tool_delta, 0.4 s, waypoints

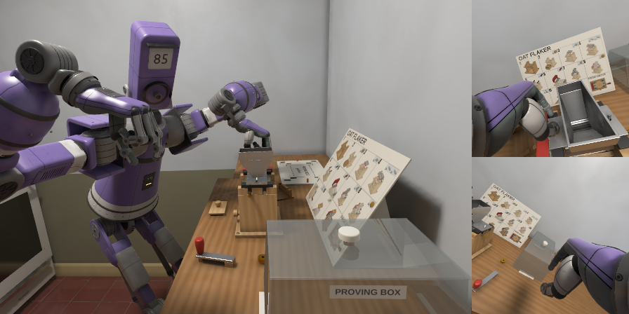R -174 118 500, 20 98 -3, 97 -20 -16, 17, tips 15 24 124, 15 69 125, 7 43 74, -10 40 66. L 64 239 876, 4 97 -25, -99 0 -13, 6, tips 16 -31 122, 16 -60 123, 6 -43 73, -10 -40 65. Base. Camera 437, -1 25 97, 100 6 0

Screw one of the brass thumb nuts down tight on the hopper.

R500500500500500500499t500500500i500499500m500499499r500500500 L493508504510499462521t499513502i499485503m500500501r500500501 B500500500
